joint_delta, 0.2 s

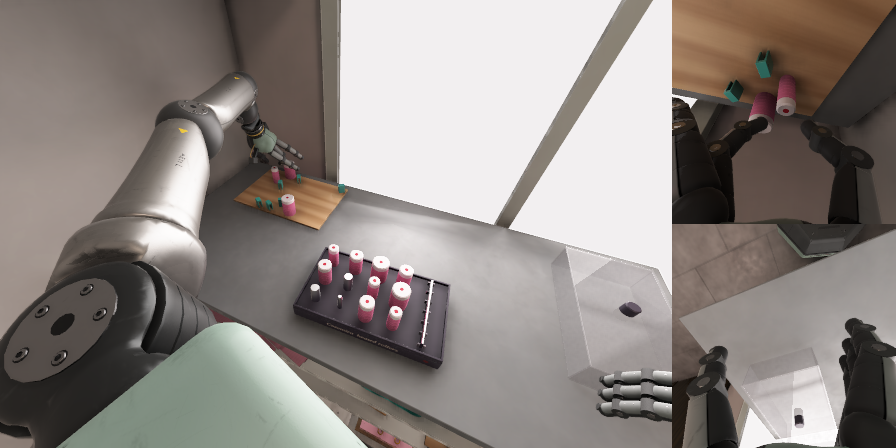R joints 129 48 -124 122 -74 20 69, 453 -252 149, 0 0 -100, 0 100 0, 126, tips 0 -75 145, 23 74 147, 0 74 147, -23 74 147. L joints 100 57 -122 27 -58 24 6, 609 765 100, 37 15 -91, -42 91 -2, 36, tips 0 28 145, 23 -101 131, 0 -26 147, -23 -102 129. Torso joints 638. Base. Head 40 44. Camera 118 55 589, 55 47 -69, 65 -76 0

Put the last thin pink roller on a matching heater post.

L476507515511518491509500t500500500i500497497m500500500r500500500
